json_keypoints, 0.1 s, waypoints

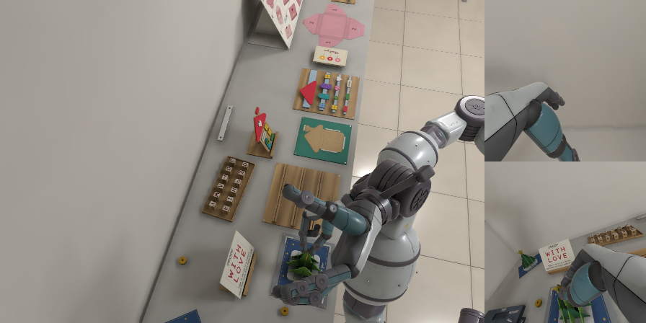R 785 69 120, -6 80 -59, 100 0 -9, 0, tips 21 47 153, 25 69 155, 9 56 79. L 785 331 736, 80 46 39, 36 -89 30, 119, tips 21 14 152, 30 -130 154, 6 -130 154. Base. Camera 734 575 1314, 26 -49 -83, -90 -44 -2
{"right": {"points": [791.5, -27.7, 191.3, 774.6, 68.6, 120.9, 794.5, 68.6, 119.0], "thumb": [21.3, 47.1, 153.2], "index": [24.6, 68.6, 155.0], "middle": [8.9, 55.8, 79.2]}, "left": {"points": [689.5, 276.3, 689.0, 810.2, 269.3, 757.0, 760.5, 392.4, 715.7], "thumb": [21.4, 13.6, 151.9], "index": [29.9, -129.6, 153.6], "middle": [5.8, -130.1, 154.5]}, "base": [0.0, 0.0, 0.000]}

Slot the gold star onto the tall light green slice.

{"right": {"points": [791.4, -27.7, 190.6, 773.4, 68.6, 120.3, 795.5, 68.6, 118.2], "thumb": [21.3, 41.1, 153.2], "index": [23.6, 74.6, 155.0], "middle": [8.8, 55.8, 81.2]}, "left": {"points": [688.7, 276.9, 689.5, 809.4, 270.0, 757.5, 759.7, 393.1, 716.2], "thumb": [21.3, 13.5, 151.9], "index": [29.9, -129.5, 153.6], "middle": [5.8, -130.0, 154.5]}, "base": [0.3, -0.5, 0.000]}
